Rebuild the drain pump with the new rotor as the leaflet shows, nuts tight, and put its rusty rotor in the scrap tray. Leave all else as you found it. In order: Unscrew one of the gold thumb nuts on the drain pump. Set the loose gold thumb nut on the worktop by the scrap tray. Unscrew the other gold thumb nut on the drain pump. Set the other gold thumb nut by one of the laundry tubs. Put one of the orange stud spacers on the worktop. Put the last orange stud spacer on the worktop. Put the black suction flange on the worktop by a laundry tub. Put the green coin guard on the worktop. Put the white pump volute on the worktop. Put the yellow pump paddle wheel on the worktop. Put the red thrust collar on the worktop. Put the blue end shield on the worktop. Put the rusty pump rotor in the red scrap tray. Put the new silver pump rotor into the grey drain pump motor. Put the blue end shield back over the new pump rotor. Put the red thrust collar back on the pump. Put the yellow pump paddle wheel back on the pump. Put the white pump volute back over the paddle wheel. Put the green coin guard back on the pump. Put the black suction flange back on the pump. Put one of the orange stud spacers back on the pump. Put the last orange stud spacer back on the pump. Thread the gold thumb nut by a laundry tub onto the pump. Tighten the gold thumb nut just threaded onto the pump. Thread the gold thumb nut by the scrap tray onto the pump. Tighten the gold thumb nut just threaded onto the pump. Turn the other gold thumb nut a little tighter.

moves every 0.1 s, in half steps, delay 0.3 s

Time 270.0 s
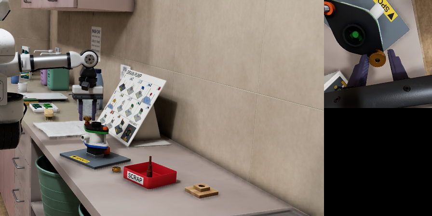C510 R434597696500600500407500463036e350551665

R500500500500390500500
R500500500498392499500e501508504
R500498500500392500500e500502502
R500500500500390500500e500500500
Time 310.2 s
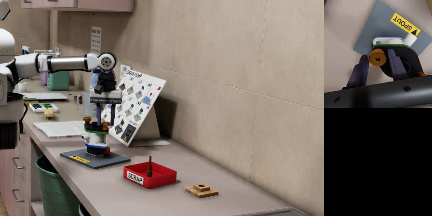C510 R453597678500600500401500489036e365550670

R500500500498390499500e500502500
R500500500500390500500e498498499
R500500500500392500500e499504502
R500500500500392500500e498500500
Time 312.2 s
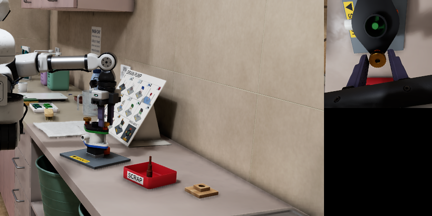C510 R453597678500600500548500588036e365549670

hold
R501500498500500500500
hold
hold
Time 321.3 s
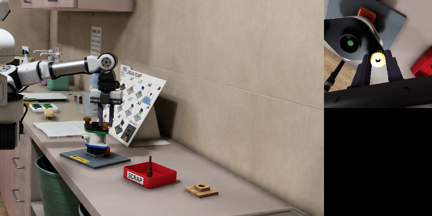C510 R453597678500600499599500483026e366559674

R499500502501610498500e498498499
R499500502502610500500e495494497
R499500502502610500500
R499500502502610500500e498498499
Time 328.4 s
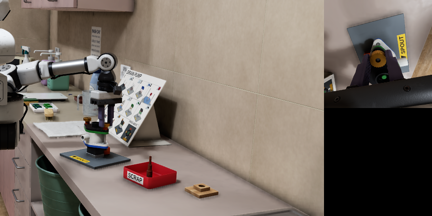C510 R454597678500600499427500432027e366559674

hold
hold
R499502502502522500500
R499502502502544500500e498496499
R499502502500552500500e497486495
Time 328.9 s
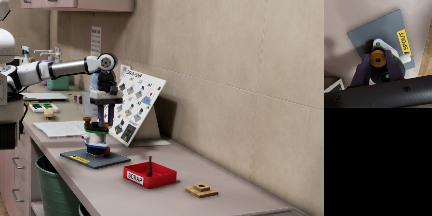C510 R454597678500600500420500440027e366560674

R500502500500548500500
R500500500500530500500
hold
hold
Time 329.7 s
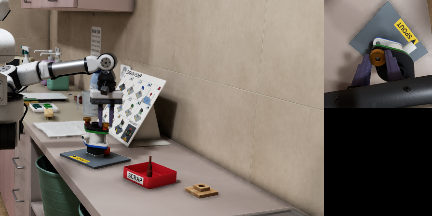C510 R453597678500600500403500474026e366559674

R500502498500532500500
hold
hold
R500500498500504500512
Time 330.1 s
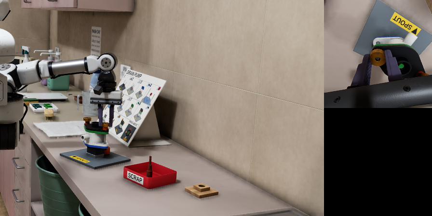C510 R453597678500600500400500506026e366558674

hold
hold
hold
hold
hold
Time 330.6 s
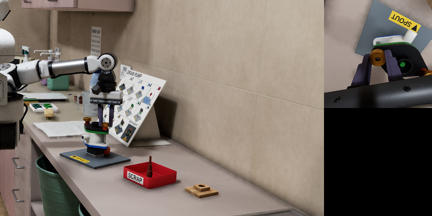C510 R453597678500600500401500511026e366558674

R500502502
hold
R500500500
hold
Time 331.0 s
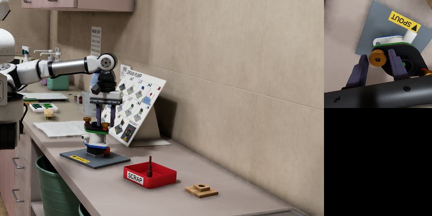C510 R453597678500600500401500512038e366558674

hold
R500496500
R500492500500494500500
R500492500500458500500
R500494500500420500500
R500496500500404500500
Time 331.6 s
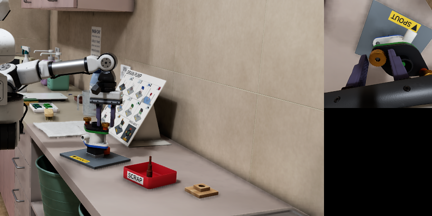C510 R453597678500600500401500512038e366558674

R500498500500400500500
R500498500500398498500e496484493
R500496500500400498500e497494497
R500498502498400499500e500506502
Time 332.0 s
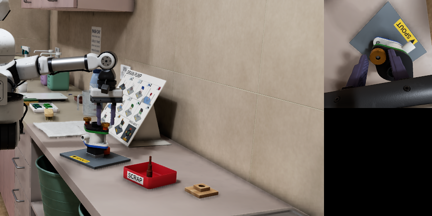C510 R453596678500600500407500464038e365552671

R500496500498406500500e500500500
R500482500500440500500
R497470503500476500500
R490474509500482500500
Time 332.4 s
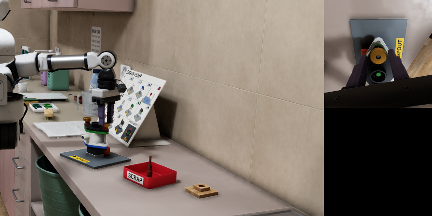C510 R453595678500600500457500410038e365550670

R482486517500474500500e487506499
R477494522500468500500e484520504
R475496525500464500500e482514500
R475496523500464500500
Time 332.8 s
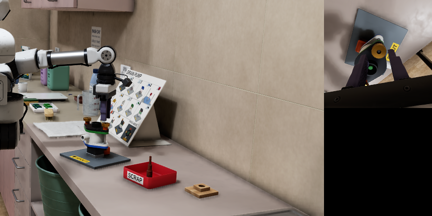C510 R452591679500600500487500401038e364547669

R475498523500464500500
R477498522500464500500
R475498525500464500500e485506498
R475498523500464500500e486520503
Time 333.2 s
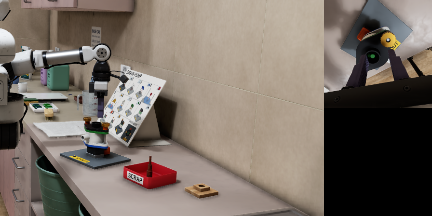C510 R447589684500600500513500401038e360549669

R475498523500464500500e485514500
R475498525500464500500
R475498523500464500500
R475500523500462500500
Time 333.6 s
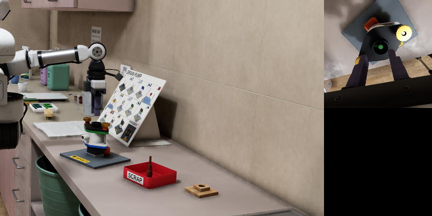C510 R442589689500600500540500408038e357550668

R477502522500464500500
R485512516500476500500
R492522508500486500500
R497518503
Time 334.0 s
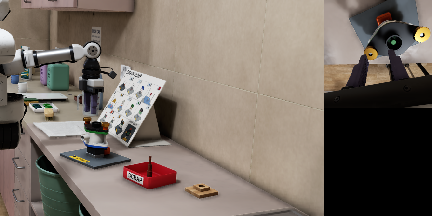C510 R436589694500600500564500423038e353550666

hold
R500500500
hold
R500502500
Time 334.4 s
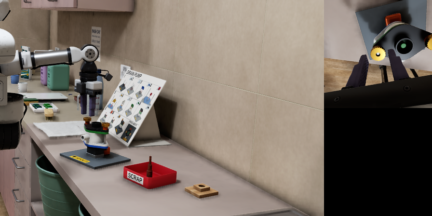C510 R434592696500600500573500432038e351550665

R500510500
R500520500
R500524500
R500522500500500500462
R500514500
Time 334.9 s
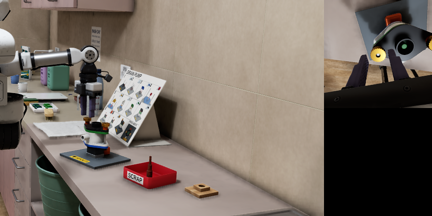C510 R434593696500600500573500432038e351551665

hold
R500502500
hold
hold
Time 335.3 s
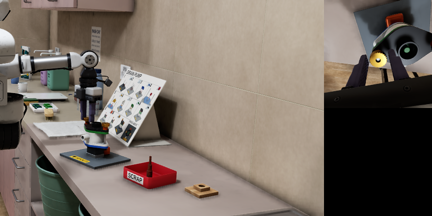C510 R434597696500600500573500432035e350553666

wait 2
R500500500500544500500
R500500500500590502500
R498500500500606502500
R498500500502606500500
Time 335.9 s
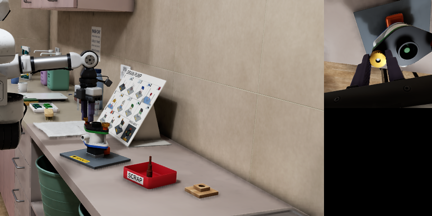C510 R434597696500600500570500429027e351553666

R499500502502608500500e499506502
R499500502502608500500
R499500502502606501500e500504502
R499500502502604500500e499490496
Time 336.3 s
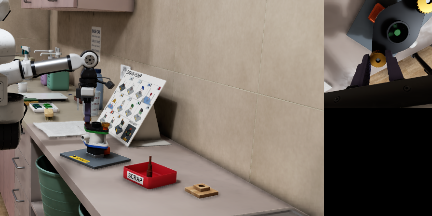C510 R434597696500600500499500400027e351559669

R499502502502588500500
R499502502502568500500
R499502502502560500500e500508502
R499500504502560500500e496484493
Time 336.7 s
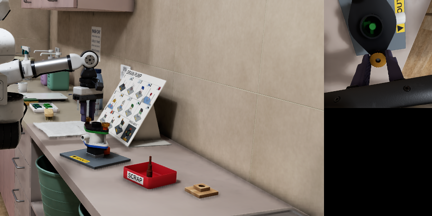C510 R434597696500600499429499429027e351559669

R499502504502560500500
R499502504502560500500
R501502504502560500500
R501502504502556500500e497496497
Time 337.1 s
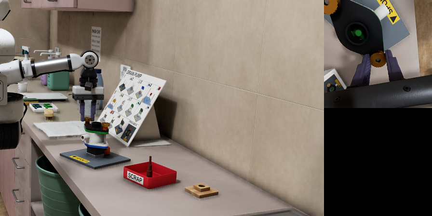C510 R434597696500600499405499467027e351559669

R501502504502536500500
R500502502502516500500
hold
hold
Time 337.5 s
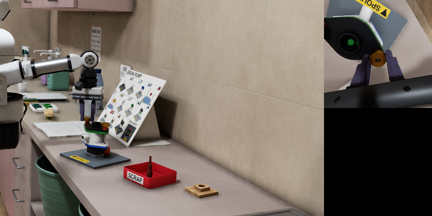C510 R434597696500600499400500506028e351560669

R500502500500502500510
hold
hold
hold
hold
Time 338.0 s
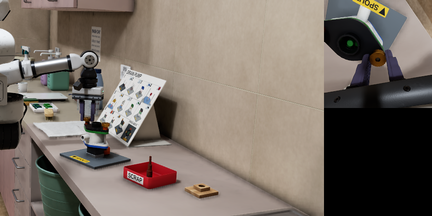C510 R434597696500600500400500509028e351559669

hold
R500482500
R500462500
R500438498
R498422492500500500540
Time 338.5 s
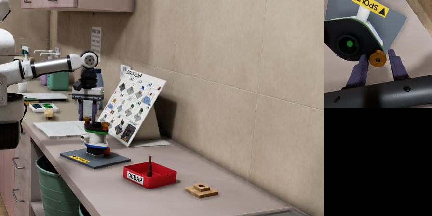C510 R434598696500600500401500510038e351560669

R488422470500500500540
R476432446500500500540
R467446428500500500540
R465456418500500500540
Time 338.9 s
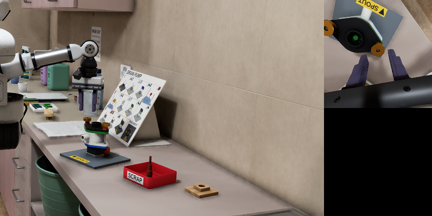C510 R434585696500600500400500510038e353554668

R465462418498500500540e465490476
R467466428498500500540e474504488
R475476449498500500533e484506494
R485486467
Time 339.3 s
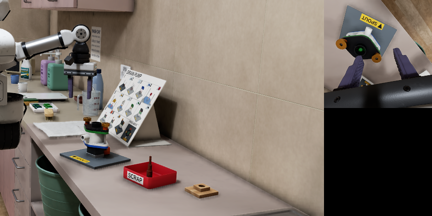C510 R427573681500600501400500510063e347548662

R494494483
hold
R500500500
hold
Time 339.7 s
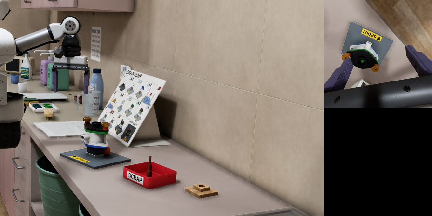C510 R422567670500600500401500510106e342548659

hold
hold
hold
hold
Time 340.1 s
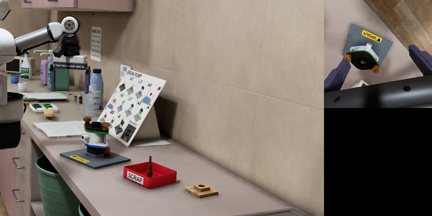C510 R422567669500600500401500510110e342548659

hold
hold
hold
hold
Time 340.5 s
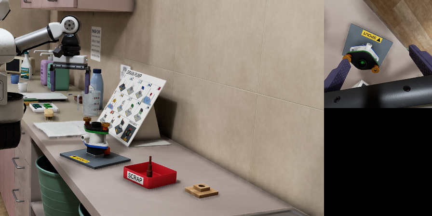C510 R422567669500600500401500510110e342548659

done
